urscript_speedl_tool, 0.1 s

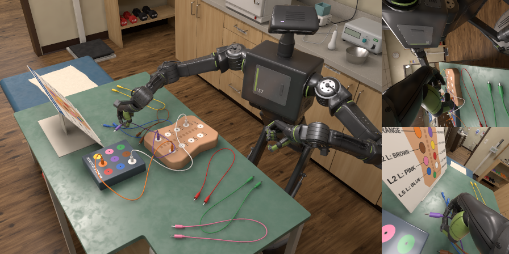R -282 1005 1266, -17 98 -13, -59 1 81, 0, tips 18 37 106, 20 48 108, 6 44 66, -10 42 59, -22 41 54. L 290 901 1035, -73 68 4, -5 1 -100, 12, tips 18 -28 106, 18 -66 107, 7 -44 74, -10 -41 66, -21 -39 60. Base. Camera 1989, 1 62 78, 100 -1 0

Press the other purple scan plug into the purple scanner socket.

speedl(in_tool([0.050, -0.022, -0.116, 0.13, -0.53, -0.84]), a=5) # right
rq_move(254) # right
set_thumb([0.000, 0.000, 0.000]) # right
set_index([0.000, 0.000, 0.000]) # right
set_middle([0.000, 0.000, 0.000]) # right
set_ring([0.000, 0.000, 0.000]) # right
set_little([0.000, 0.000, 0.000]) # right
speedl(in_tool([0.000, 0.000, 0.000, 0.00, 0.00, 0.00]), a=5) # left
rq_move(223) # left
set_thumb([0.000, 0.000, 0.000]) # left
set_index([0.000, 0.000, 0.000]) # left
set_middle([0.000, 0.000, 0.000]) # left
set_ring([0.000, 0.000, 0.000]) # left
set_little([0.000, 0.000, 0.000]) # left
set_base([0.000, 0.000, 0.00])
